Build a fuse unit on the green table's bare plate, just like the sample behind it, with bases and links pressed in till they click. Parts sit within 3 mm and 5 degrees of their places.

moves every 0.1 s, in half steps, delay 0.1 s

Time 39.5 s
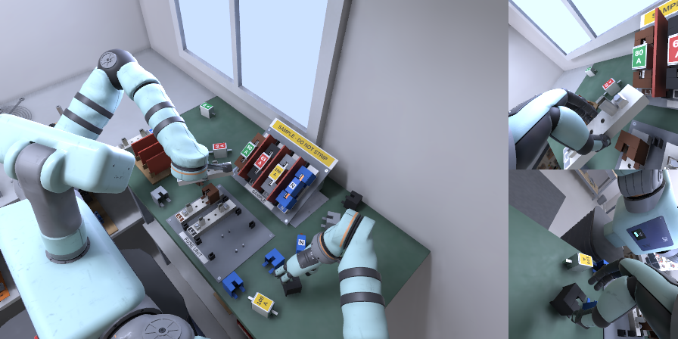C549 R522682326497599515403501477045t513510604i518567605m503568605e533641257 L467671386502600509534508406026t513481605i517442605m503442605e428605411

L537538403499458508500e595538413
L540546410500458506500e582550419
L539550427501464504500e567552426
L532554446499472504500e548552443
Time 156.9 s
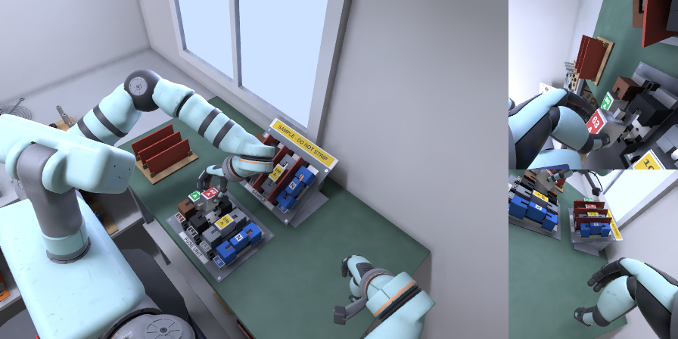C549 R548663314500600500500500600037t512514604i518564605m503565605e511620229 L470673376465588467569501428023t513479604i519443605m503443606e439607399

R496496501
L496498501
hold
hold
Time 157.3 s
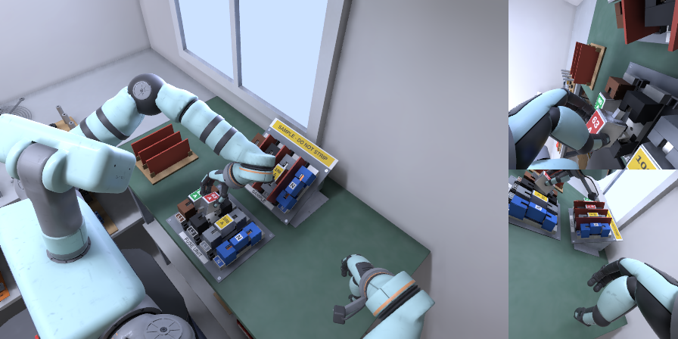C549 R547663314500600500500500600037t512514604i518564605m503565605e511620229 L470675376464588468567500425023t513479604i517443605m504443606e439607399

L497498503499502502500
L498502506499502504500
L496508505
L497514503
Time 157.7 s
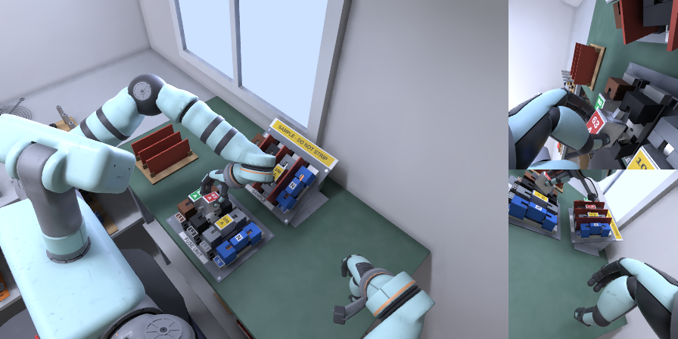C549 R547663314500600500500500600037t512514604i518564605m503565605e511620229 L470675376462587468566501425023t513479604i517443605m504443606e440608399

L497516501
L498514499500502500500
L497508501
L499502504501500496500
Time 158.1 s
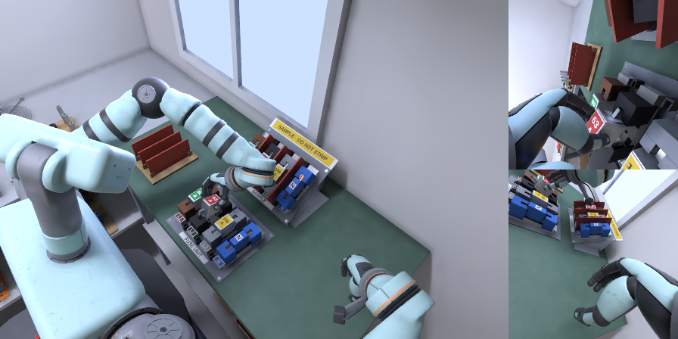C549 R547663314500600500500500600037t512514604i518564605m503565605e511620229 L470679376462587468565501424023t513479604i517443605m504443606e441611399

L496502501508500488500
L491502495517500481500
L490504492521498476500
L489504494522498474500
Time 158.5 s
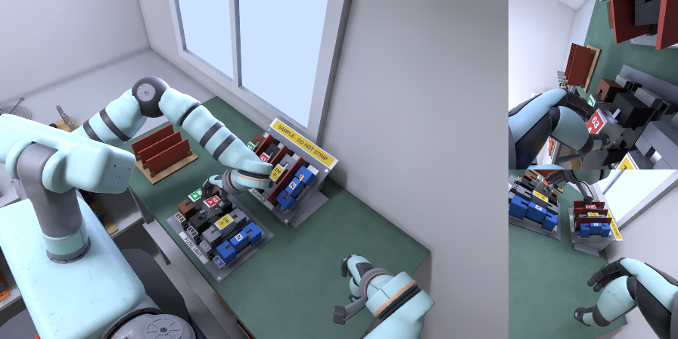C549 R547663314500600500500500600037t512514604i518564605m503565605e511620229 L470681376471593476565501424023t513479604i517443605m504443606e439610402

L489504494519500477500
L491506495515500482500
L492508497510500491500
L494508498
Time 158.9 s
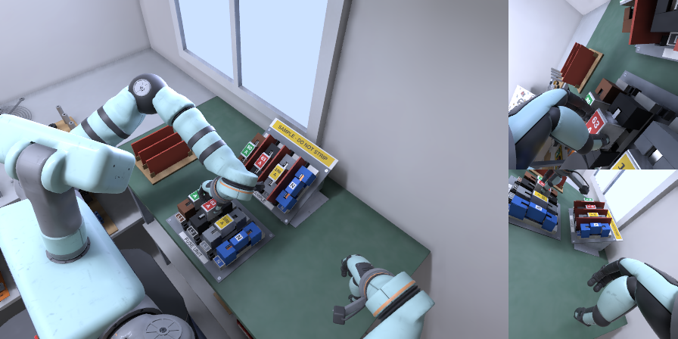C549 R547663314500600500500500600037t512514604i518564605m503565605e511620229 L469683375486598489566501425023t512479604i517443605m504443606e438610403

L496508499
L496508499
hold
L496500501
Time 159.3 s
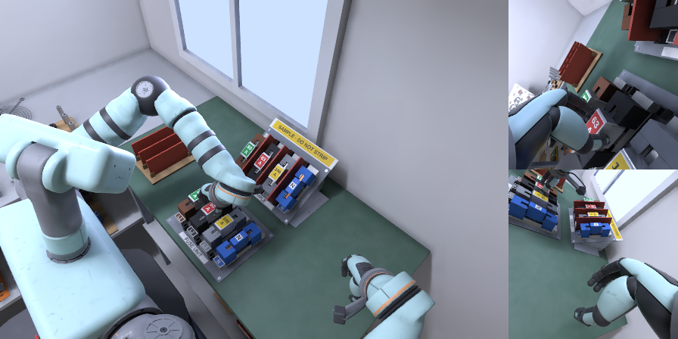C549 R547663314500600500500500600037t512514604i518564605m503565605e511620229 L469685375486599490566501425023t513479604i517443605m504443605e439611403

L496500501
hold
hold
L496506501
L496514499
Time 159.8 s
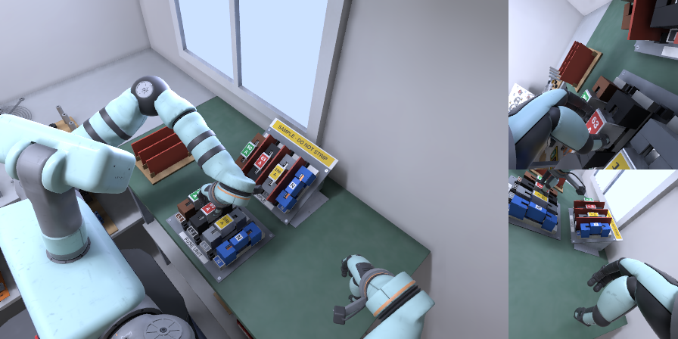C549 R547663314500600500500500600037t512514604i518564605m503565605e511620229 L469685375486599490566501425023t512479604i516444605m504443605e439612403

L496518499
L497520501
L497520501
L496522501
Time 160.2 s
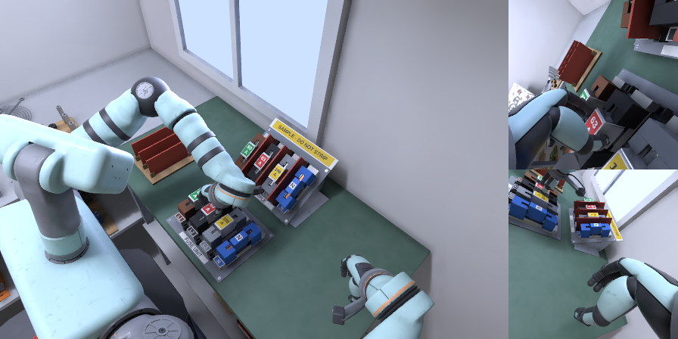C549 R547663314500600500500500600037t512514604i518564605m503565605e511620229 L469686375487599490566501425022t512479604i516444605m504444605e439612403

hold
L498518499
L496512499
L496502499
L496496499
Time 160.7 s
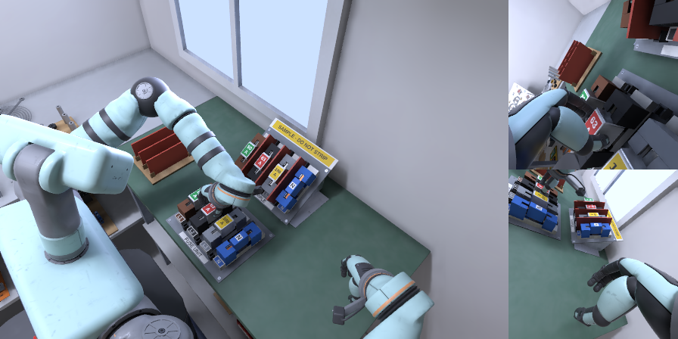C549 R547663314500600500500500600037t512514604i518564605m503565605e511620229 L469686375487599490566501425023t512479604i516444605m504444605e439612403

L496492499
L496492499
hold
hold
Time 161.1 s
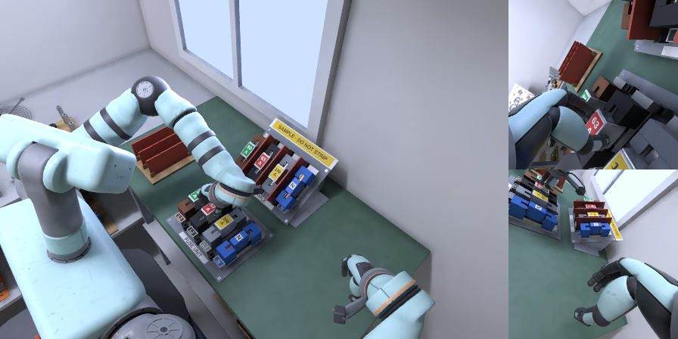C549 R547663314500600500500500600037t512514604i518564605m503565605e511620229 L469685375486599490566501425023t512479604i516444605m504443605e439611403

hold
Lt502480494i500512496m500508497
L499492497t500493499i500504499m500503499
L499490497t500501500i500499500m500499500
Li500499500m500499500
L498488499t500502500i500499500m500499500
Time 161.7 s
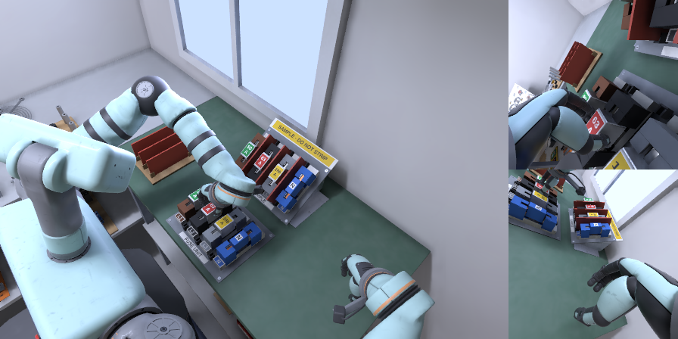C549 R547663314500600500500500600037t512514604i518564605m503565605e511620229 L469684375486599490566501425026t513481604i517442605m503441606e439611403

L498484499t500502500i500499500m500498500
L498474499t500506500i500495500m500495499
L496464501500496500500t500505500i500494500m500494499
L491456507500482500500t500503500i501495500m500496499
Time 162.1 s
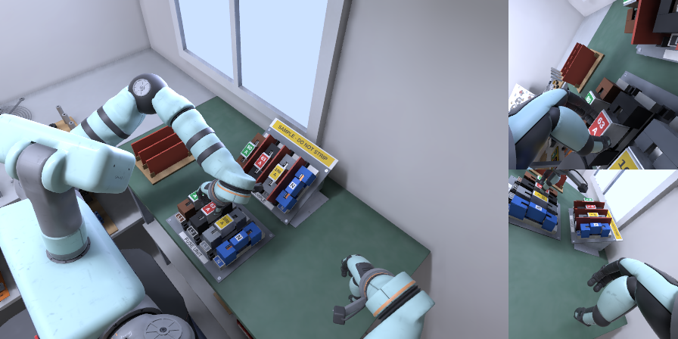C549 R547663314500600500500500600037t512514604i518564605m503565605e511620229 L469680375486599490566501425033t513484604i517438605m503438606e437607402

L486452516503466499500i501499500m500499500
L479456529503450497500
L471462539503440497500
L467468546505436498500
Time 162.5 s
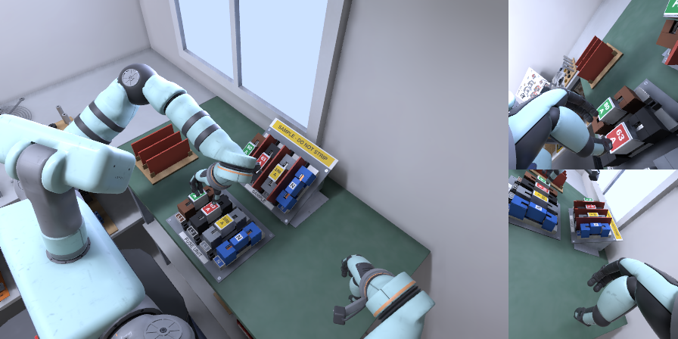C549 R547663314500600500500500600037t512514604i518564605m503565605e511620229 L466671379492599488585501448037t513486604i518435605m503436605e429604409

L464472549505436498500
L464476549503436497500
L464480549503436497500
L463484551503436497500
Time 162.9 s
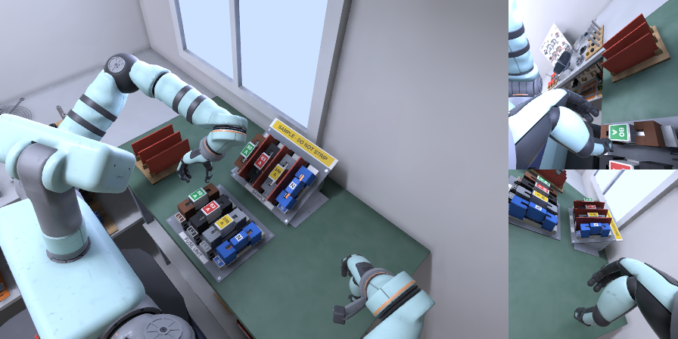C549 R547663314500600500500500600037t512514604i518564605m503565605e511620229 L459665390500599489600499495037t513486604i518436605m503436605e416607421

L462488552503436499500
L462490552503436499500
L462492552501436498500
L461494550501436498500
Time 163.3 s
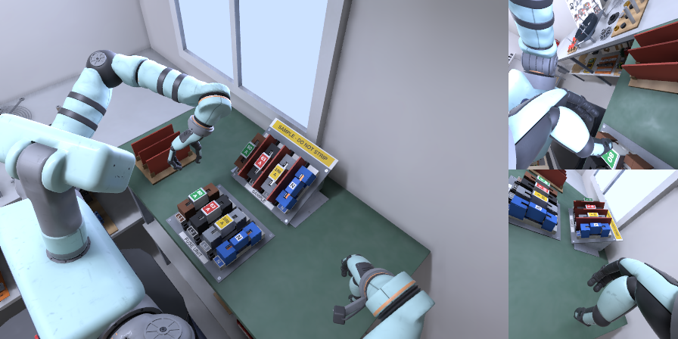C549 R547663314500600500500500600037t512514604i518564605m503565605e511620229 L452663402507599492590497543037t513486604i518436605m503436605e399612431

L461494550500436500500
L462496552499436502500
L464498553497436501500
L465500551497436501500
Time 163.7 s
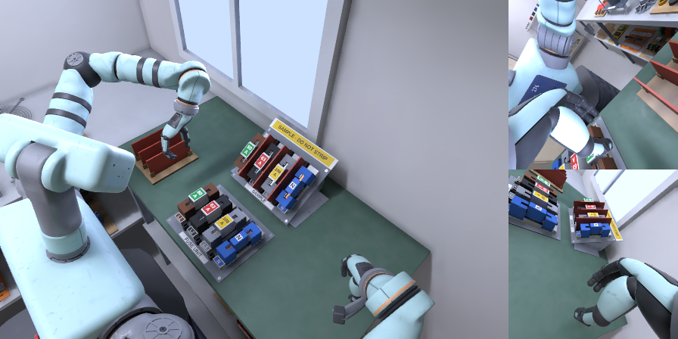C549 R547663314500600500500500600037t512514604i518564605m503565605e511620229 L444662413510599496559497581037t513486604i518436605m503436605e381616435

L466502549499436504500
L466504549498436506500
L466506547498436506500
L468510548498436506500
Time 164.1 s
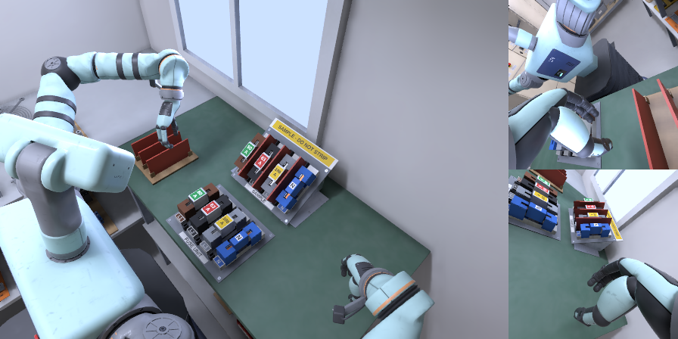C549 R547663314500600500500500600037t512514604i518564605m503565605e511620229 L436664425508600499513500599037t513486604i518436605m503436605e366620435

L469512546498436506500
L470514542498436506500
L473518539498438506500
L478520532498444506500
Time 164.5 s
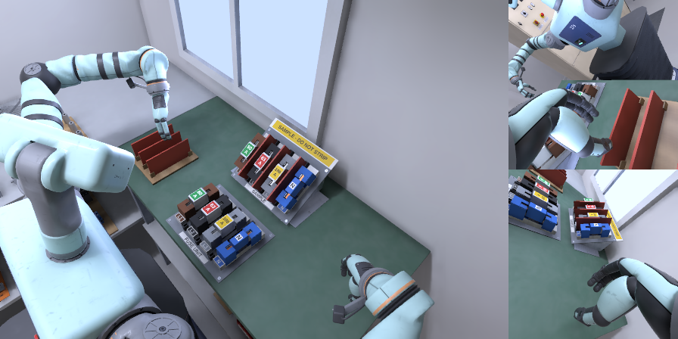C549 R547663314500600500500500600037t512514604i518564605m503565605e511620229 L430667435504600500464502593037t513486604i518436605m503436605e353622432

L482522526500452506500
L488524515501464504500
L494520506499476502500
L497510503500488500500
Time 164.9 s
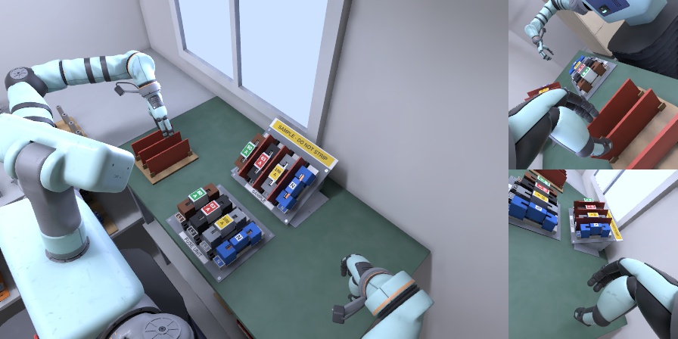C549 R547663314500600500500500600037t512514604i518564605m503565605e511620229 L426673440500600500434500575037t513486604i518436605m503436605e347623429

L498502499500496500500
hold
hold
L499508497t500497500i500503500m500503500
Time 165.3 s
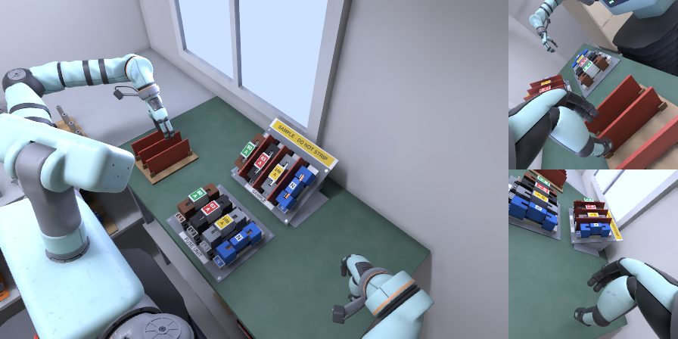C549 R547663314500600500500500600037t512514604i518564605m503565605e511620229 L426674440500600499433500574037t513486604i518436605m503436605e347623429

L499520496502502501500t500495500i500505500m500505500
L499524496i500505500m500505500
L499522497t500496500i500505500m500505500
L498516499t500496500i500505500m500505500
